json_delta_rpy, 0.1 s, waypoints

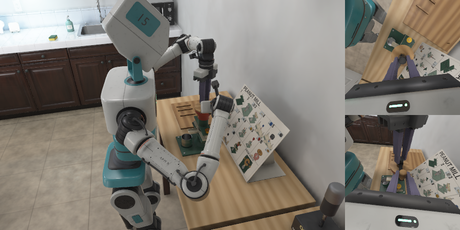R 392 -23 271, 0 82 -57, 100 -1 0, 24. L 377 62 269, -1 -2 -100, 68 73 -2, 29. Base. Camera 171 -1033 924, 4 83 -56, 100 -7 -3

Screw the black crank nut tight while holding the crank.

{"right": {"position": {"x": -0.3, "y": -0.7, "z": 0.4}, "rotation": {"roll": 0.0, "pitch": -0.1, "yaw": 0.0}, "grip": 0.00}, "left": {"position": {"x": 0.6, "y": 0.0, "z": 1.0}, "rotation": {"roll": -0.1, "pitch": 0.1, "yaw": -1.6}, "grip": 0.29}, "base": {"forward": 0.1, "left": -0.1, "turn_left": 0.0}}
